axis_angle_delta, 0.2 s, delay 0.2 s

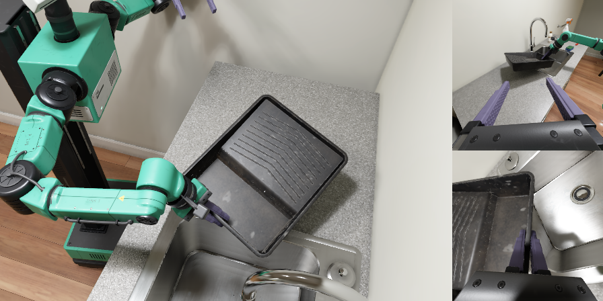R 516 -403 1004, 55 12 -83, -58 -65 -48, 9. L 398 99 1251, 45 -79 -41, -86 -51 4, 80. Camera 560 -836 1782, -5 64 -77, 100 9 1

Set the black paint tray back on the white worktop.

right position: 6.6 9.2 -1.3; rotation: -0.52 -0.10 0.85 16.0; gripper: 0.5
left position: 0.1 0.1 0.0; rotation: -0.91 -0.17 -0.38 0.1
